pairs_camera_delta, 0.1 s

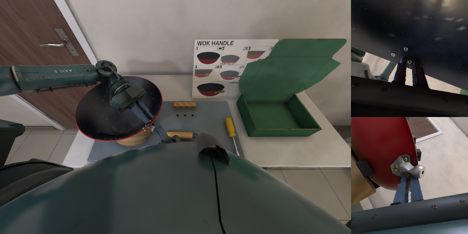R -72 26 465, -52 -85 -8, 38 -15 -91, 7. L -99 4 457, 66 75 12, 54 -58 61, 13. Base. Head 12 55. Camera 1363, 0 -57 -82

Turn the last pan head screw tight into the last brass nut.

R: position x=+0 y=+0 z=+1 rotation rx=-0.1 ry=+0.1 rz=-0.1 grip=-7 | L: rotation rx=-19.5 ry=-22.4 rz=-3.3 | base forward=+0 left=+0 turn_left=+0.0
